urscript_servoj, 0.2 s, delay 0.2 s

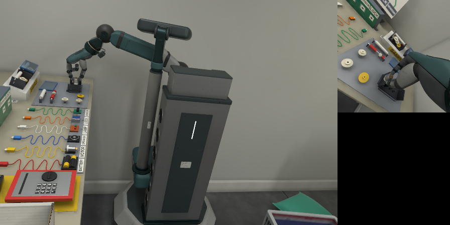R joints -84 2 74 67 -8, 101 493 856, 8 0 -100, 0 100 0, 7, tips 16 31 125, 16 61 126, 7 45 63. Torso joints 121. Base. Camera -1111 362 1290, 88 -23 -41, -17 -97 16
servoj([-1.4659, 0.0281, 1.2980, 1.1686, -0.1352])
rq_move(236)
set_thumb([0.016, 0.031, 0.125])
set_index([0.016, 0.061, 0.126])
set_middle([0.007, 0.045, 0.063])
set_torso([0.121])
set_base([0.000, 0.000, 0.0000])

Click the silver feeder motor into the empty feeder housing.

servoj([-1.4610, 0.0295, 1.2948, 1.1706, -0.1380])
rq_move(255)
set_thumb([0.017, 0.042, 0.121])
set_index([0.018, 0.050, 0.122])
set_base([0.002, 0.000, 0.0006])
